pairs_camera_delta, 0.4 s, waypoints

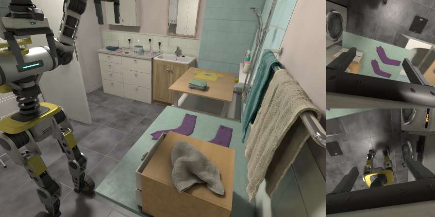R -432 -179 578, -4 87 50, -34 46 -82, 110. L -236 -386 735, -4 87 50, 34 -46 82, 110. Base. Camera 1466, 4 -87 -50

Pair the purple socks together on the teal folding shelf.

R: position x=+0 y=+0 z=+0 | L: position x=+0 y=+0 z=+1 | base forward=+36 left=+4 turn_left=+13.1
